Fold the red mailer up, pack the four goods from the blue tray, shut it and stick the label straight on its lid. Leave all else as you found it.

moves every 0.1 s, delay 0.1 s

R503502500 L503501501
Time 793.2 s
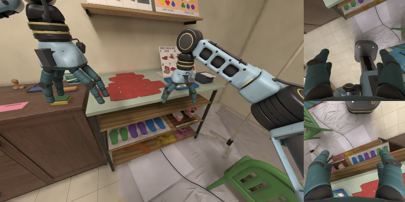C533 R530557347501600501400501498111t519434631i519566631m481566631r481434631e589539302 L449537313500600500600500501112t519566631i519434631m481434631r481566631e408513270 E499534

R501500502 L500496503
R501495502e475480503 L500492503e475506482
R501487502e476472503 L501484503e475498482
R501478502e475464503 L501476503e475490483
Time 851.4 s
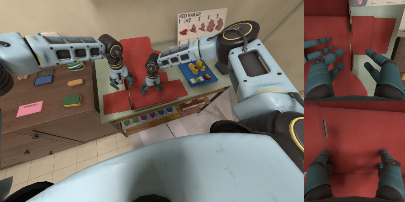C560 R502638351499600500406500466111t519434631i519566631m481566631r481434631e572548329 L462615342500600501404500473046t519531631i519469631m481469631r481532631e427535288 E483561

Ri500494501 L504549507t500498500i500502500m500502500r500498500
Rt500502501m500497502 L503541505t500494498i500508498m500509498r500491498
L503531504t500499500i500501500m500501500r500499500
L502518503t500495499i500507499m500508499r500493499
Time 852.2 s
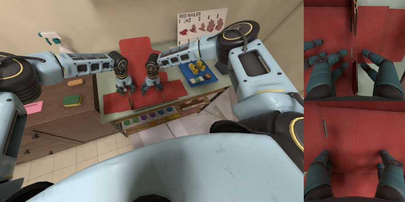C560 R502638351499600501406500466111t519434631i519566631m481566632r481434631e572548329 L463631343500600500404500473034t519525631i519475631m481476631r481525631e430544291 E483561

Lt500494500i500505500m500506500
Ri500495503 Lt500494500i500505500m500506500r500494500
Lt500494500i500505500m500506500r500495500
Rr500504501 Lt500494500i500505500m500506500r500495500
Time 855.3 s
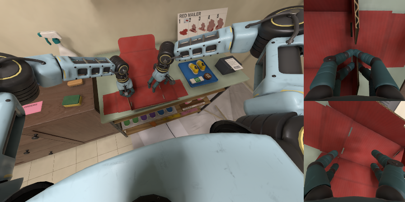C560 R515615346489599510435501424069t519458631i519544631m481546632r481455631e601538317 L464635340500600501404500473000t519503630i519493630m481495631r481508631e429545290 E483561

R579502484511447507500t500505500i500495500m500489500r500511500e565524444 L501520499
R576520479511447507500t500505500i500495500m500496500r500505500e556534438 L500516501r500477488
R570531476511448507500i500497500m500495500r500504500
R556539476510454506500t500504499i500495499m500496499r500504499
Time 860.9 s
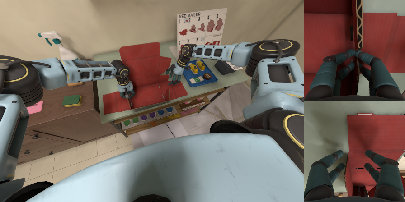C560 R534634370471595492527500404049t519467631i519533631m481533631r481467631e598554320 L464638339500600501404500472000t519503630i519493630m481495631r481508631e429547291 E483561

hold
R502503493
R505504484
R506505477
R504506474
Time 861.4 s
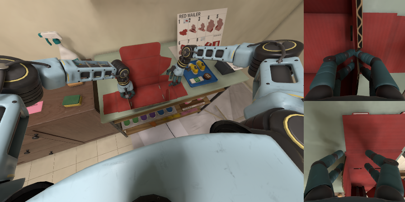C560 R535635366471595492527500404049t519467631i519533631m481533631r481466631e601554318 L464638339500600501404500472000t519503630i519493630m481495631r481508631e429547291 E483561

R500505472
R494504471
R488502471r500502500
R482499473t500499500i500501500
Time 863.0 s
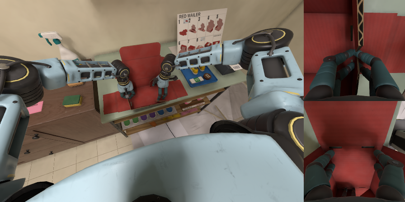C560 R512636346486599496527500404095t519444631i519555631m481563629r481437629e590550325 L464638339500600501404500473000t519503630i519493630m481495631r481508630e429547291 E483561

R505499502499500501500t500511500i500490500m500486502r500515502
R512494502498500504500t500512500i500489500m500484502
R522489504497500508500t500513500i500489500m500485501r500514501
R533487507497500511500t500505500i500490500m500488500r500512500
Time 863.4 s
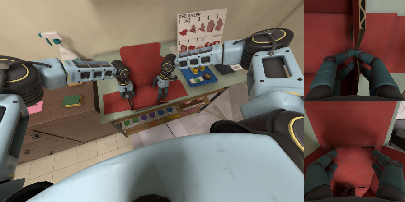C560 R515634347483598495527500404073t519456631i519545631m481549631r481451631e594550323 L464638339500600501404500473000t519503630i519493630m481495631r481508630e429547291 E483561

R545488510496499512500t500505500i500496500m500488500r500511500
R551490513497499511500t500505500i500496500m500488500r500511500
R539491514497500508500i500495500m500495500r500505500
R521489513t500505500m500495500r500505500
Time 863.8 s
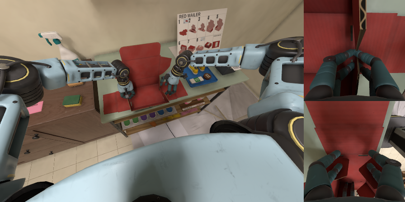C560 R528630350472596492527500404060t519463631i519539631m481537631r481463631e607551314 L464638339500600501404500473000t519503630i519493630m481495631r481508630e429547291 E483561

R505485511t500504500i500495500m500496500r500504500
R498480508499503500500t500501500i500499500m500498500r500502500
R498477505497521496500t500506499i500492499m500491499r500508499
R498476503495540492500t500501500i500499500m500499500r500501500e485478511
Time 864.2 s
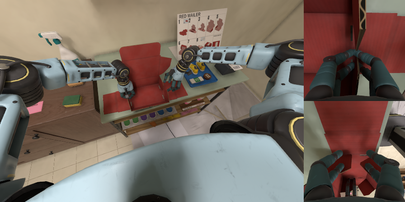C560 R529624352471595493522499402052t519466631i519535631m481534631r481466631e608549313 L464638339500600501404500473000t519503630i519493630m481495631r481508630e429547291 E483561

R498479502494550490500t500505499i500493499m500493499r500507499e483474512
R497483501494549490500t500498500i500501500m500502500r500498500
R497486500495545491500
R496488500495543492500
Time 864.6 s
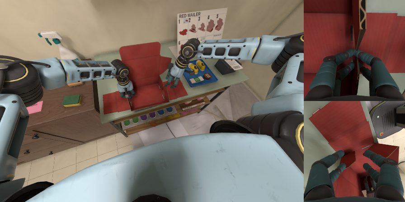C560 R528617352479598500470494405048t519468631i519532631m481531631r481469631e608544313 L464638339500600501404500473000t519503630i519493630m481495631r481508630e429547291 E483561

R494491498495542492500
R492494497495542492500
R490496496495542492500
R489497496496542492500
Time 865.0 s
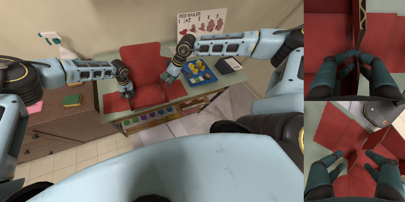C560 R526614351489599503431494428050t519467631i519533631m481533631r481467631e604541316 L464638339500600501404500473000t519503630i519493630m481495631r481508630e429547291 E483561

R488497496495544492500e454479524
R488498495495544492500
R491499497496534494500
R496501499498520496500
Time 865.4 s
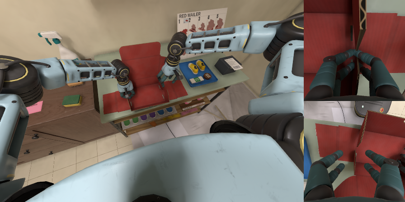C560 R522613348499600501406499466050t519467631i519533631m481533631r481467631e597538320 L464638339500600501404500473000t519503630i519493630m481495631r481508630e429547291 E483561

hold
hold
hold
hold
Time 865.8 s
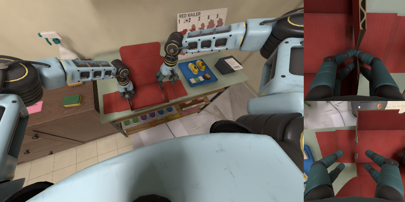C560 R522613348500600500404500473050t519467631i519533631m481533631r481467631e596537321 L464638339500600501404500473000t519503630i519493630m481495631r481508630e429547291 E483561

hold
hold
hold
R503501502
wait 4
R498514501t500505500i500495500m500495500r500505500
R496526500
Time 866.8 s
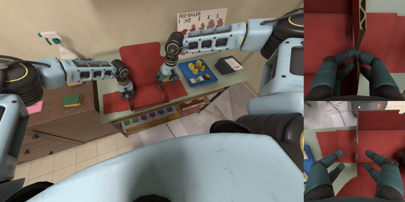C560 R522613348500600500404500473050t519467631i519533631m481533631r481467631e596537320 L464638339500600501404500473000t519503630i519493630m481495631r481508630e429547291 E483561

R495537499m500496500
R495540499500501500500t500505500i500492499m500492499r500508499
R497535500t500500501i500499500m500499500r500501500
R498527501t500500501
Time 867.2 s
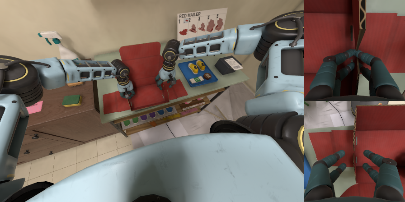C560 R520623348501600500404501473037t519473631i519526631m481526631r481474631e592541323 L464638339500600501404500473000t519503630i519493630m481495631r481508630e429547291 E483561

R499517501500500501500t500499500
hold
hold
Rt500505500i500495500m500496500r500505500
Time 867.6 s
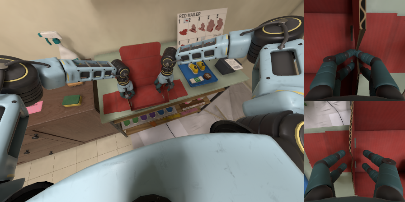C560 R520628347500600500404500474039t519472631i519528631m481527631r481472631e591543324 L464638339500600501404500473000t519503630i519493630m481495631r481508630e429547291 E483561

hold
Rm500496500
Rt500505500i500495500m500496500r500505500
Rt500505500i500495500m500496500r500505500
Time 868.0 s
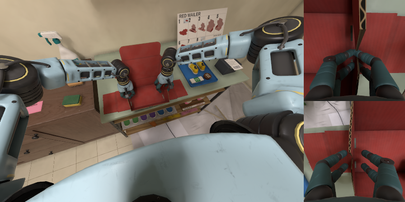C560 R520628347500600500404500474030t519477631i519523631m481524631r481477631e591543324 L464638339500600501404500473000t519503630i519493630m481495631r481508630e429547291 E483561

Rt500505500i500495500m500496500
Rt500505500i500495500m500496500r500505500
Rt500505500i500495500m500496500r500505500
Rt500505500i500495500m500496500
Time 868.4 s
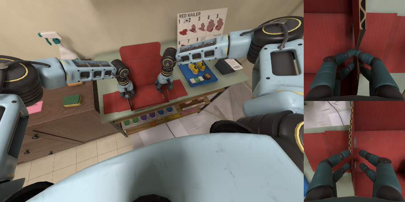C560 R520628347500600500404500474018t519483631i519518631m481519631r481482631e591543324 L464638339500600501404500473000t519503630i519493630m481495631r481508630e429547291 E483561

Rt500505500i500495500m500496500r500505500
Rt500505500i500495500m500496500r500505500
Rt500505500i500495500m500496500
Rt500505500i500495500m500496500r500505500
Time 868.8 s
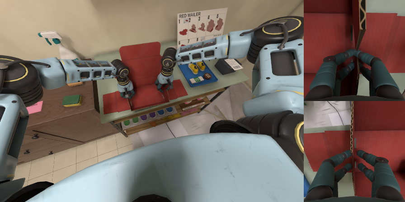C560 R520628347500600500404500474007t519489631i519512631m481515631r481487631e591543324 L464638339500600501404500473000t519503630i519493630m481495631r481508630e429547291 E483561

Rt500505500i500495500m500502500r500505500
Rt500505500i500495500r500505500
Rt500500499i500501500r500505500
Rt500505498i500493497m500494499r500506498
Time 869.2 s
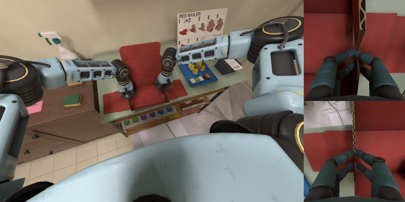C560 R520628347500600500404500474000t519493632i519509632m481515631r481492631e591543324 L464638339500600501404500473000t519503630i519493630m481495631r481508630e429547291 E483561

Rt500513493i500479489m500479492r500518490
Rt500521488i500468480m500468483r500527481
Rt500523486i500466476m500469481r500529479
Rm500471481r500528479
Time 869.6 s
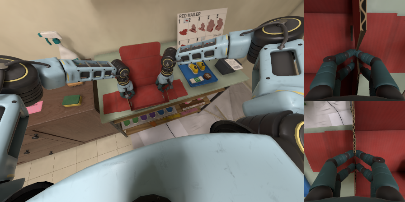C560 R520628347500600500404500474000t519495630i519507631m481510630r481497629e591543324 L464638339500600501404500473000t519503630i519493630m481495631r481508630e429547291 E483561

R501503502t500521487i500469478m500473483r500526481 L501510500i500520489r500478488
R498508503t500519489i500471481m500476486r500523484 L500506501t499494496i500513493m500513492r500485493
R495514504t500517490i500473483m500478487r500521485 L500501502t499507500i500499499m500497498r500500498
R492519504t500516491i500475484m500479488r500520487 L500500502t500516501i500488501m500486500r500510500
R492524505t500515492i500476486m500481490r500519489 Lt500516501i500487501m500485501r500512501
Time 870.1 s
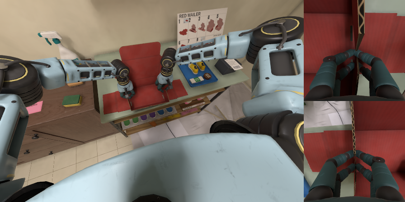C560 R518629348500600500404500473000t518495630i519507631m481509629r481496629e590544325 L464638339500600500404500473000t519506630i519492630m481493630r481509630e429547291 E483561

R493528505i500476486 Lt500513501m500486501r500512501
R494530505t501514493i500476487r500518490 Lt500505501m500493501r500506501
R496530502i500477487r500517490 Lt500501500i500498500m500498500
R497527500
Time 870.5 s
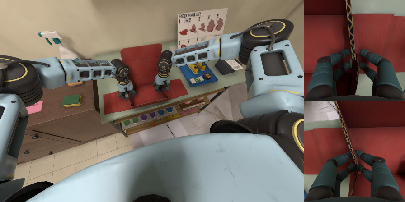C560 R515634349499600500404500474000t518496629i519508631m481510629r481497629e586547326 L464637339500600500404500473024t519521631i519480631m481479631r481520631e429546290 E483561

R499523499t501513494m500481491
Rt501512494m500482491 Lr500499500
hold
hold
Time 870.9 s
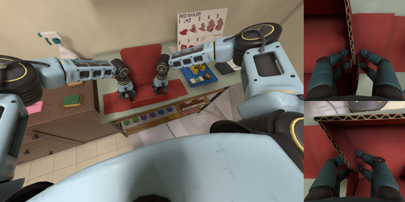C560 R514638350499600501404500474000t517495630i519508631m481509629r481495629e584548327 L464637339500600500404500473024t519520631i519480631m481479631r481520631e429546291 E483561

hold
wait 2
Lt500507502i500493502m500494502r500507502
Lt500522504i500478504m500479504r500522504
Lt500533502i500466502m500466502r500537502
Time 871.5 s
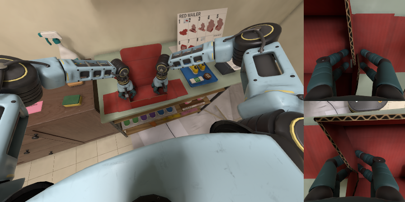C560 R514638350499600501404499474000t517495630i519508631m481509629r481495629e584548327 L464637339500600500404500473037t519527633i519474633m481474633r481525633e429546291 E483561

Lt500538498i500461499m500463499r500539499
Lt500527496i500471496m500470496r500531496
Lt500515497
Li500492498
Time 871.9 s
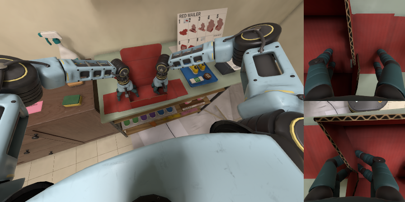C560 R514638350499600501404499474000t517495630i519508631m481509628r481495629e584548327 L464637339500600500404500473111t519564631i519437632m481438632r481563632e429546291 E483561

hold
Rt501516491i500474485m500479489r500521488 L501500503t500494500i500506500m500506500r500495500
Rt501521487i500468478m500473483r500528481 L501488503t500488500i500512500m500512500r500488500
Rt501522487i500467477m500472483 L501474503t500488500m500512500r500488500
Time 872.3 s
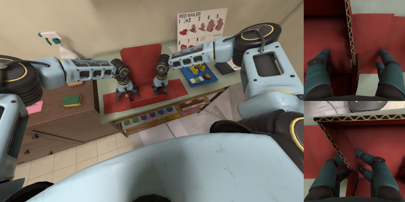C560 R514638350499600501404499474000t517495630i519508631m481509628r481495629e584548327 L464636339500600500404500473104t519560631i519440632m481440631r481561632e429546290 E483561

Rr500529480 L501467501t500489500i500511500m500511500r500489500
L500466499500502500500t500489500i500511500m500511500r500489500
L496468494500511500500t500489495i500511498m500511496r500489497
L491470490500522500500t500489490i500511493m500511491r500489493
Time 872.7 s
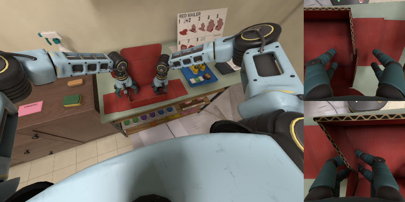C560 R514638350499600501403499474000t517495630i519508631m481509628r481495629e584548327 L464625338500600501403500475077t519545631i519453631m481453631r481547631e427539289 E483561

L487477489501532499500t500483482i500512486m500514485r500487486
L485484489501538499500t500486485i500516483m500515484r500484483
L483491490501540499500t500494494i500511490m500509492r500490490e454490471
L483494490501541499500t500498500i500507497m500507497r500493497
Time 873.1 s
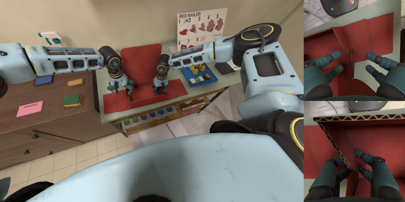C560 R514638350499600500403499474000t517495630i519508631m481509628r481495629e584548327 L460619334502600502401502512044t519529614i519469617m481469616r481531616e419535285 E483561

L482496491501541499500t500498498i500503496m500503496r500497496
L482497491501541498500t500495497i500505498m500505498r500495498
L481498492501541498500t500491495i500513494m500512494r500487494
L481498493501541499500t500500499i500500497m500500498r500500498
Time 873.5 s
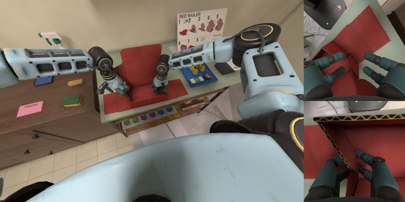C560 R514638350499600500403499474000t517495630i519508631m481509628r481495629e584548327 L454617331505600503416503554034t519525612i519475614m481475613r481525614e412535280 E483561

L480499493502541499500t500499499i500503497m500504497r500497497
L480500494503541500500t500501498i500498497m500498498r500503497
L480501495503541499500t500503500i500496500m500496500r500504500
L480501496504541500500t500503501
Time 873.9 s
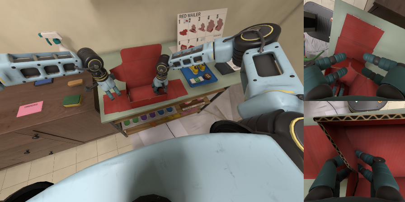C560 R514638350499600500403499474000t517495630i519508631m481509628r481495629e584548327 L448617328507600503447501585032t519525610i519476610m481476610r481524610e405536275 E483561

L480502496504541499500
L479502496504541499500m500498501e468505464
L479502495504541499500
L479502495504541500500
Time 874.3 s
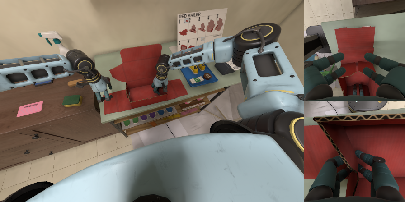C560 R514638350499600500403499474000t517495630i519508631m481509628r481495629e584548327 L441617326510599504489497599038t519527612i519473612m481473612r481527612e400537270 E483561

L479502495505543500500
L478504496505546500500i500501500m500501500
L481514500505549501500t500498499i500504499m500504499r500496499
L485527504505553502500t500500499i500501500m500501500r500499500
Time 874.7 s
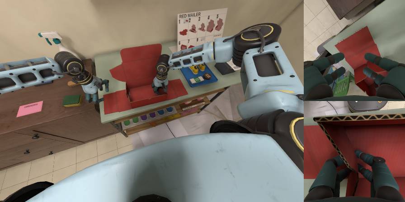C560 R514638350499600500403499474000t517495630i519508631m481509628r481495629e584548327 L434618325513599504537492593037t519527612i519473612m481473612r481527612e396539265 E483561

L488542506506560504500t500498499i500503499m500503499r500496499e490521489
Re473497507 L490553505506565504500t500501500i500499500m500499500r500501500
L494554501506559504500t500500499m500499499r500501499
L498550498505546503500t500501500
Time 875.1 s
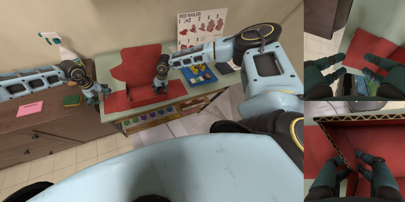C560 R514638350499600500403499474000t517495630i519508631m481509628r481495629e584548327 L431631326511599502586489551036t519527611i519475611m481474611r481526611e397546267 E483561

L500542498504528502500i500499500
L502534499
L503524501501505501500
L503515502
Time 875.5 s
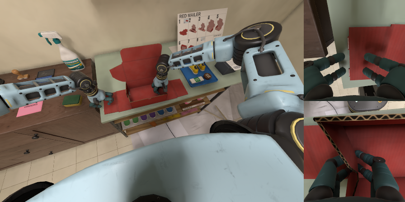C560 R514638350499600500403499474000t517495630i519508631m481509628r481495629e584547327 L430643325510599503595490528037t519527611i519474611m481474611r481526611e398551269 E483561

L506508502
L509506502m500499501
L512506503
L513506503
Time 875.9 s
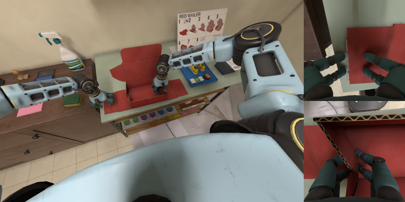C560 R514638350499600501403499474000t517495630i519507631m481509628r481495629e584548327 L432643326509600503596491528036t519527611i519475610m481475609r481526611e399551270 E483561

L511506503i500498502m500498502
hold
Lm500497503
hold
